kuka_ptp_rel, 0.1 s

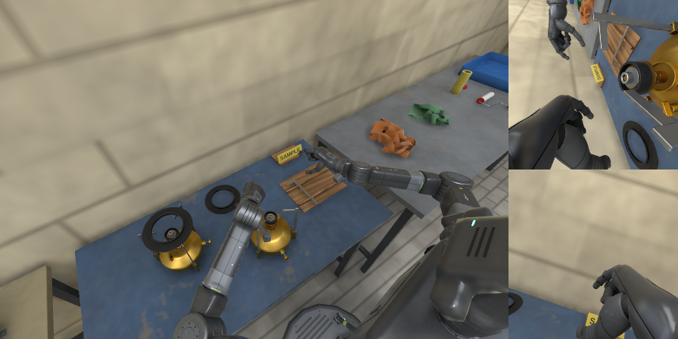R joints 36 63 -44 116 2 -36 88, 557 -258 213, 65 32 -69, 76 -16 63, 46, tips 15 5 124, 15 88 126, 6 44 74, -10 41 66, -22 39 59. L joints 68 31 -65 101 47 -55 -28, 570 37 211, 70 10 -70, -15 99 -1, 45, tips 15 -6 124, 15 -88 125, 6 -43 74, -10 -40 66, -21 -39 60. Torso joints 361. Base. Camera 118 305 939, 55 -39 -74, -62 -79 -5

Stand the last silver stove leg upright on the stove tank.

R: PTP_REL {A1 -0.01, A2 0.01, A3 0.01, A4 0.06, A5 -0.02, A6 -0.05, A7 0.01}
R: GRIP(45.3)
L: PTP_REL {A1 -0.01, A2 0.04, A3 0.01, A4 0.07, A5 -0.01, A6 -0.01, A7 0.02}
L: GRIP(45.1)
SET_base({forward 10.1, left -7.4, turn_left -2.95})
